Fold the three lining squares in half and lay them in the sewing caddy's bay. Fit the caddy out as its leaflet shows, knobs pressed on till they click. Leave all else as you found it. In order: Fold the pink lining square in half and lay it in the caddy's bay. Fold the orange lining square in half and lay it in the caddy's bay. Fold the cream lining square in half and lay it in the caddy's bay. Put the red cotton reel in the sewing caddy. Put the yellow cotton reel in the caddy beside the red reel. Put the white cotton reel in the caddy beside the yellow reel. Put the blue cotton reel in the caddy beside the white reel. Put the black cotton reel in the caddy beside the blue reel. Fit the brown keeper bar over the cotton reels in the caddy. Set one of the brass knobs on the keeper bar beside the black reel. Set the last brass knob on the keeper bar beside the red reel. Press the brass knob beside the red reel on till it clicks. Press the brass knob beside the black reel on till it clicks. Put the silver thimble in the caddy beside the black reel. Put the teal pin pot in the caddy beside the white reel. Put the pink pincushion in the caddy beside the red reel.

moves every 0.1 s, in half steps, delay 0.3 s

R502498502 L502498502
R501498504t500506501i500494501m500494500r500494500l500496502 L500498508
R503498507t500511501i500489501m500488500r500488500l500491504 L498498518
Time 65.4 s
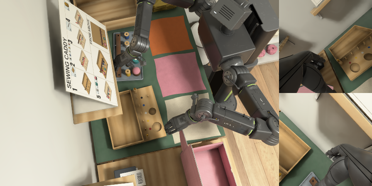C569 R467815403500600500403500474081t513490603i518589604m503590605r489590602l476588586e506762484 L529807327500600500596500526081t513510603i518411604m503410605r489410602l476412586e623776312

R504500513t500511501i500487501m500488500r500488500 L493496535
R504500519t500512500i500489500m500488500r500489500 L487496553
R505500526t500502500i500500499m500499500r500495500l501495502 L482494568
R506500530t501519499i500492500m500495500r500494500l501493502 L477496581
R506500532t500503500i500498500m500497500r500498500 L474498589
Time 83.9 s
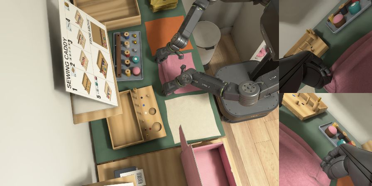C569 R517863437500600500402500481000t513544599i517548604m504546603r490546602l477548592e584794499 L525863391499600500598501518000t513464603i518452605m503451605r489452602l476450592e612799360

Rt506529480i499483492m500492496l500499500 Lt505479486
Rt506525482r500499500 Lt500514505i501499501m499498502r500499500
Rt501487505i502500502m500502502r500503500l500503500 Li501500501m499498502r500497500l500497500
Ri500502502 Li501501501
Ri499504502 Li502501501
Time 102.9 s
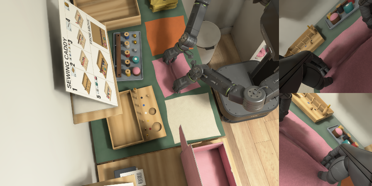C569 R529863436499600500404499474011t513526604i518551606m503550605r490552602l477553592e584791506 L540863396499600500597501526010t513472604i518449606m503449605r489449602l477448592e616796353

Rt500505500m500495500r500495500l500495500 Lt500496500m500506500r500505500l500506500
Rt500505500m500494500r500495500l501495500 L504504501t500495500r500506500l500506500
Rt500506500m500496500r500494500l501494500 Lt500494499m500501499r500506500
R502506502t500507499m500499499 Lt500492499
R504506503i500498500m500497499 Lt500494498i500503499m500504498r500502500l501500499
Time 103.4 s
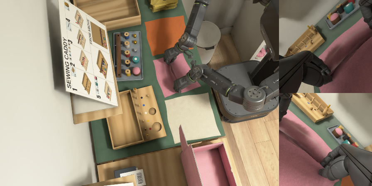C569 R529863436499600500404499474001t513532605i518547606m503543606r490544602l476545592e584791506 L540863396499600500597501526001t513467605i518452606m503456606r489457602l476457592e616796353

Rt501509497i500495499m501495498 Lt501490496i500506498m500505498
R502504502t501513495i499493498m501493498 Lt501486494i499508497m501507497
Rt501516494i499492497m501492497
Rm500493497 Lm501506498
hold
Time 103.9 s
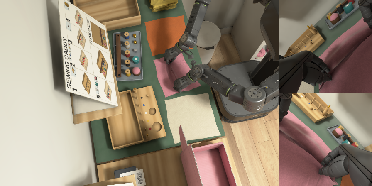C569 R529863436499600500404499474000t513533606i518546606m503543606r490539602l477540592e584791506 L540863396499600500597501526000t513465605i518452605m503456606r489462603l477460591e616796353

hold
Li500507498
L502504500
hold
R502506502
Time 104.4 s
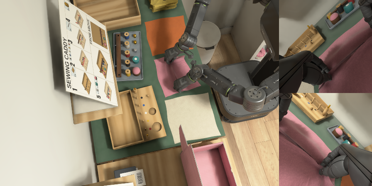C569 R529863436499600500404499474000t512533605i517545605m502542606r490539602l477540592e584791506 L540863396499600500597501526000t513465605i517452605m504456606r489462603l477460591e616796353

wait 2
R502502502 L502502502
R502498502 L502498502
R502492502 L502492502
R502486502 L502484500
R502476502 L502476500
R504470501 L504472501
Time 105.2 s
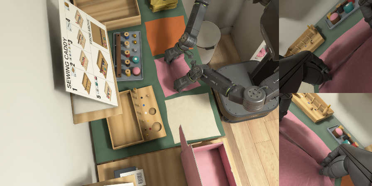C569 R529862436500600500404500474000t512533605i517545605m502543606r490539602l477540592e584791506 L540863396500600500597500526000t513465605i517453605m504456606r489462603l477460591e616796353

R502468500t502516494 L504470501
R502470500 L502470500
R502470502 L500470500
R502470502 L500470500
R502470502 L502470500
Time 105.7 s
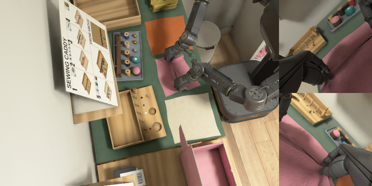C569 R529857436500600500404500474000t512534605i517545605m502543607r490539602l477540592e585788507 L540857396500600500597500526000t514465605i517453605m504456606r489462603l477460591e617794352

R502470500 L502470500
R502470500 L502470500
R502470500 L502470500
R502472500 L502472500500500498500
R502476500 L502476500e499486504
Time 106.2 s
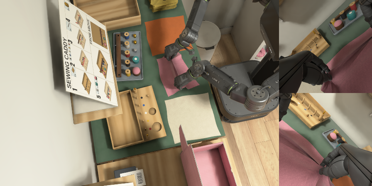C569 R529851436500600500404500474000t512534605i517545605m502543607r490539602l477540592e585785508 L540851396500600500597500526000t514465605i517453605m504456606r489462603l477460591e618791351

R502480500 L502480500e499486504
R502486500 L502484500
hold
hold
hold
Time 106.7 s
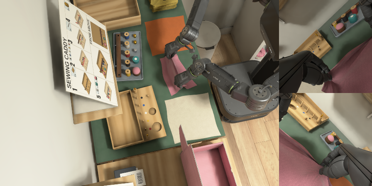C569 R529847436500600500404500474000t512534605i517545605m502543607r490539602l477540592e586783508 L540847396500600500597500526000t514465605i517453605m504456606r489462603l477460591e618788351

R502498500
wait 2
R504490501 L502492500
R504482501500502500500 L502484500
R506468501 L504470499500502502500
R508456500 L505460497
R511444498500502500500 L505448495
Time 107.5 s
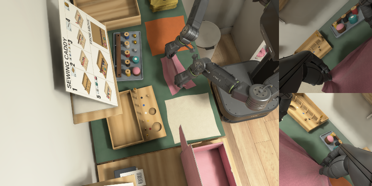C569 R529845436500600500403500474000t512534605i517545605m502543607r490539602l477540592e586782508 L540845396500600500597499526000t514465605i517453605m504457606r489462603l477460591e618787351

R511438494500504500500 L505442495500502500500
R514438491 L506440491500504500500
R517440487500504498500 L508442489
R519446486500504498500 L509446487500504500500e511474494
R522450484 L509450486
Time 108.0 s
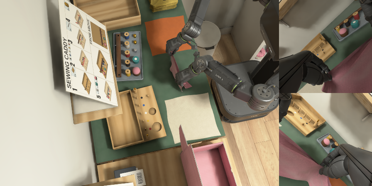C569 R531835435500600500403500476000t512534605i517545605m502543607r490539602l477540592e587777508 L540835395500600500597500524000t514465605i517453605m504457606r489462603l477460591e620783350

R524454482500504500500 L507454483500504500500
R525456478 L508456479
R528458473500504500500 L512460472500504500500
R529460467500504500500 L515460468
R534462464 L516462462500504500500
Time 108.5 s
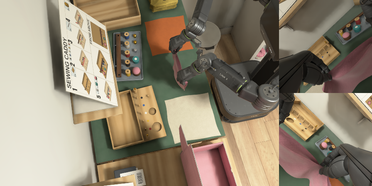C569 R535824431500600500402500479000t512534605i517545605m502543607r490539602l477540592e589772506 L542825392500600500598500522000t514465605i517453605m504457606r489462603l477460591e623779347

R535464460500504500500e509474463 L517464456500504500500
R538468455e513466456 L518466451498504500500
R541470451500504500500e518460451 L521468449498504500500
R544472446e519464447 L522470443500504500500
R544476444500504500500 L520474441500504500500
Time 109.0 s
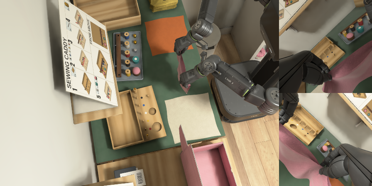C569 R541817423501600500402501481000t512534605i517545605m502543607r490539602l477540592e590766500 L545818384500600500598500519000t514465605i517453605m504457606r489462603l477460591e629777342

R544480446 L520478443
R539484451 L519482449
R532490462500502500500 L516486460500502500500
R524494474e510490469 L512490472
R515496487 L507494483
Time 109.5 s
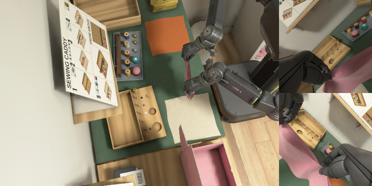C569 R550812412501600500401501483000t512534605i517545605m502543607r490539602l477540592e594761489 L548813372500600500599500517000t514465605i517453605m504457606r489462603l477460591e636777336

hold
hold
hold
hold
hold
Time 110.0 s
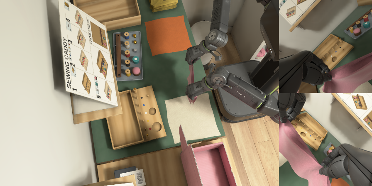C569 R553812408501600500401501484000t512534605i517545605m502543607r490539602l477540592e595759486 L550812367500600500599500516000t514465605i517453605m504457606r489462603l477460591e638778334

hold
L501498504
R501498504
hold
hold
hold
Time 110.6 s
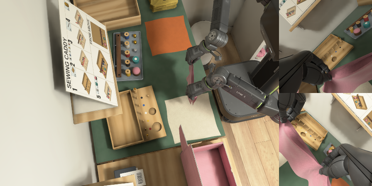C569 R553812408501600500401501484000t512534605i517545605m502543607r490539602l477540592e595759486 L550812367500600500599500516000t514465605i517453605m504457606r489462603l477460591e638778334

hold
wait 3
B506498504
B516495509
B522493512
B519493510
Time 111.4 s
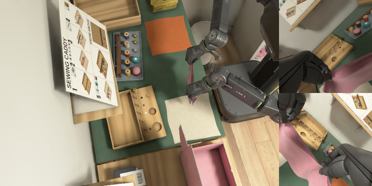C569 R552811408500600500401500484000t512534605i517545605m502543607r490539602l477540592e594759485 L550811367500600500599500517000t514465605i517453605m504457606r489462603l477460591e638778334

B509496505
B502499502
B500500501
R508496502 B501500501
B503499501
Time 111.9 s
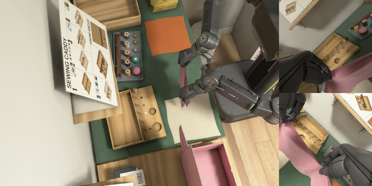C569 R545812405501600500402501481000t512534605i517545605m502543607r490539602l477540592e586759484 L543812365500600500598500519000t514465605i517453605m504457606r489462603l477460591e634777333

B504499502
B505498503
B506498503
B507498504
B507498504
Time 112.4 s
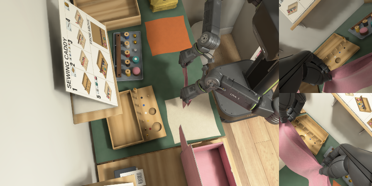C569 R544812404501600500402501480000t512534605i517545605m502543607r490539602l477540592e584759483 L542812364500600500598500520000t514465605i517453605m504457606r489462603l477460591e632778333

B507497504
B508497505
B509497505
B509497505
B509497505
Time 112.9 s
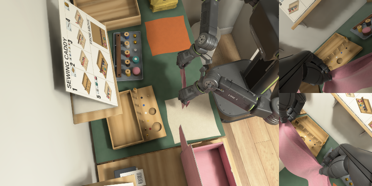C569 R541812402501600500402501479000t512534605i517545605m502543607r490539602l477540592e579759482 L540812362500600500598500522000t514465605i517453605m504457606r489462603l477460591e630778333

B510497506
B510497506
B510497506
B510496506
B510496506
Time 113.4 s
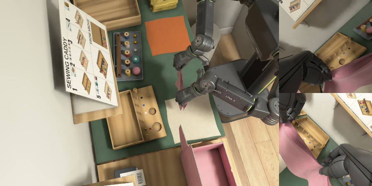C569 R536811400501600500403501477000t512534605i517545605m502543607r490539602l477540592e573759481 L536812359500600500597500524000t514465605i517453605m504457606r489462603l477460591e627778332

B510497506
B510497505
B510497505
B509497505
B509497505
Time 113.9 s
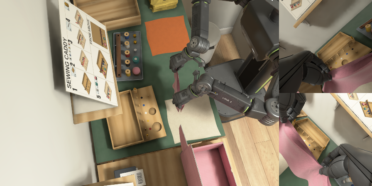C569 R532811397501600500403501475000t512534605i517545605m502543607r490539602l477540592e566759479 L533812357500600500597500526000t514465605i517453605m504457606r489462603l477460591e624778332

B508497505
B508497505
B507497504
B507498504
B506498504
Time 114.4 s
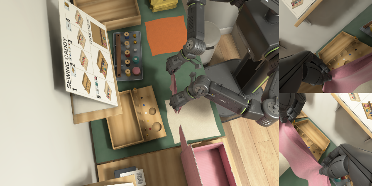C569 R528812395501600500404501473000t512534605i517545605m502543607r490539602l477540592e561759477 L529812354500600500596500528000t514465605i517453605m504457606r489462603l477460591e621778331

B505498503
B504498502
B504499502
hold
B502500501
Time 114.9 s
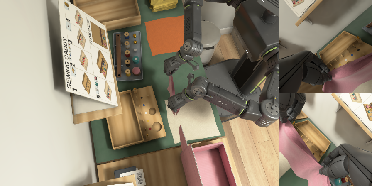C569 R525812394501600500404501471000t512534605i517545605m502543607r490539602l477540592e557759476 L527812353500600500596500529000t514465605i517453605m504457606r489462603l477460591e620778331

hold
hold
hold
hold
hold
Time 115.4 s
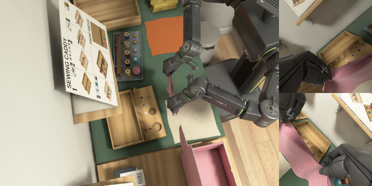C569 R524812393501600500404501471000t512534605i517545605m502543607r490539602l477540592e556759476 L527812352500600500596500529000t514465605i517453605m504457606r489462603l477460591e619778331

hold
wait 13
B503500499
B513500497
B525500495
B536499493
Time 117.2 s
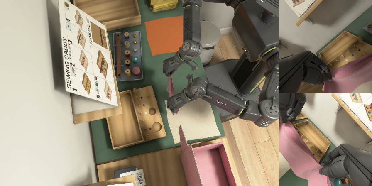C569 R524811393501600500404501471000t512534605i517545605m502543607r490539602l477540592e556759476 L527812352500600500596500529000t514465605i517453605m504457606r489462603l477460591e619778330

B542499492
B542499492
B536500493
B525500495
B512500497
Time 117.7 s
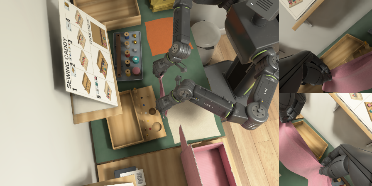C569 R506812391501600500404501473000t512534605i517545605m502543607r490538602l477540592e539759472 L507812350500600500596500527000t514465605i517453605m504457606r489462603l477460591e597778326

hold
hold
hold
hold
hold
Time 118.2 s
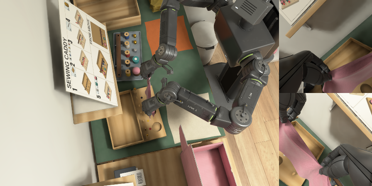C569 R498811390500600500403500475000t512534605i517545605m502543607r490538602l477540592e533759472 L499811349500600500597500526000t514465605i517453605m504457606r489462603l477460591e590777324

hold
hold
hold
hold
B504500501
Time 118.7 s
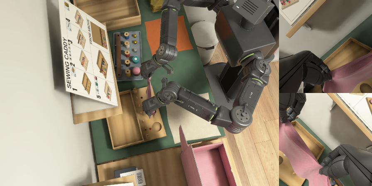C569 R497812390501600500403501475000t512534605i517545605m502543607r490538602l477540592e532759471 L498812349500600500597500526000t514465605i517453605m504457606r489462603l477460591e590778324

B515500502
B525499503
B529499503
B523499503
B511500501
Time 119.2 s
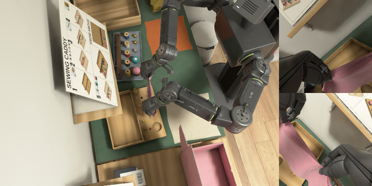C569 R495811389500600500403500474000t512534605i517545605m502543607r490538602l477540592e527759469 L496811348499600500597501526000t514465605i517453605m504457606r489462603l477460591e585778323

hold
hold
hold
hold
R492506500 L492506500
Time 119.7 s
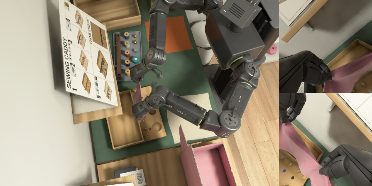C569 R487811386500600500404500474000t512534605i517545605m502543607r490538602l477540592e521758468 L488811345500600500596500527000t514465605i517453605m504457606r489462603l477460591e580777320

hold
hold
hold
hold
hold
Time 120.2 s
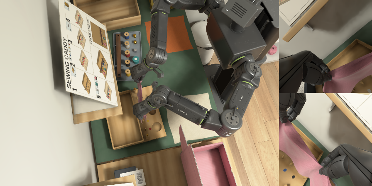C569 R486812386501600500403501474000t512534605i517545605m502543607r490538602l477540592e521759467 L488812345500600500596500527000t514465605i517453605m504457606r489462603l477460591e580778321

hold
hold
Le501480506
Le506458511
Le509442518
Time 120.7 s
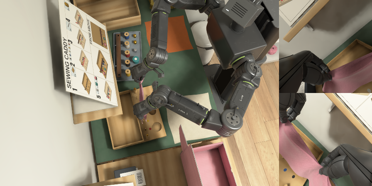C569 R487812386501600500403501474000t512534605i517545605m502543607r490538602l477540592e521759467 L488812345500600500596500527000t514465605i517453605m504457606r489462603l477460591e580778321

Le507434524
Le507432528
Le505432534
Le503440533
hold
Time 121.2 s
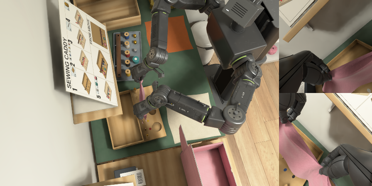C569 R487812386501600500403501474000t512534605i517545605m502543607r490538602l477540592e521759467 L488812345500600500596500526000t514465605i517453605m504457606r489462603l477460591e582767324

hold
hold
hold
hold
hold
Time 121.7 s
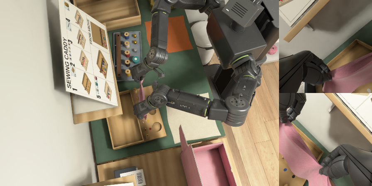C569 R487812386501600500403501474000t512534605i517545605m502543607r490538602l477540592e521759467 L488812345500600500596500527000t514465605i517453605m504457606r489462603l477460591e583759328

hold
hold
R498498500500498500500 L502498500500498500500
R493498496500496502500 L500498498500496502500
R486500491500492502500 L497500493500492502500e495510497
R480502488497490504500 L496502489498490502500e491516494
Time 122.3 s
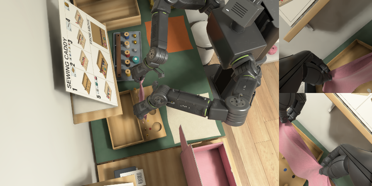C569 R487812386501600500404501474000t512534605i517545605m502543607r490538602l477540592e521759467 L488812345500600500596500527000t514465605i517453605m504457606r489462603l477460591e583759328

R475506485497486504500 L493506484497486504500e489518494
R471510482497484505500 L491510482497484504500e489518496
R469514482497482505500 L491512484499484504500e486518497
R469516482497482505500 L491514484499484504500e486518497
R471520482497482505500 L489516484497482505500e484518499
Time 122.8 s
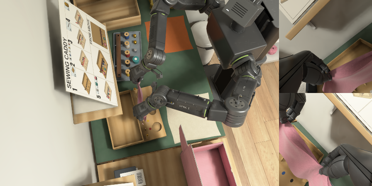C569 R483812383499600500406499467000t512534605i517545605m502543607r490538602l477540592e520762466 L487813343498600499594502533000t514465605i517453605m504457606r489462603l477460591e582761327

R473520482497482505500 L489518485497482505500e482520498
R475524485497484505500 L488524487497482505500e480526498
R476528485497484505500 L486528487497484505500
R478536487497484505500 L486534489497484505500
R480540488497484505500 L486540489497484505500e477528502
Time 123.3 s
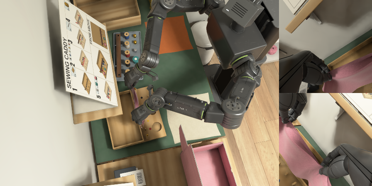C569 R476816378496600498411495455000t512534605i517545605m502543607r490539602l477540592e518767464 L484816339495600498589505544000t514465605i517453605m504457606r489462603l477460591e579765326

R484542491497486505500 L487542491497486505500e476534499
R485540493497488505500 L489540492497488504500e478532500
R491532496497490504500 L493532494497490504500e482524500
R495524497 L495524497
hold
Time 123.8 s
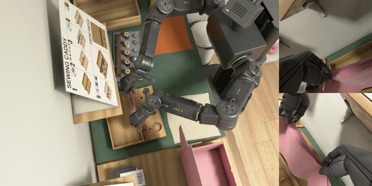C569 R471824375492600495416491446000t512534605i517546605m502543607r490538602l477540592e516773463 L481824336492600495584509554000t514465605i517453605m504457606r489462603l477460591e575771326

R500506502 L500506502
hold
hold
hold
hold
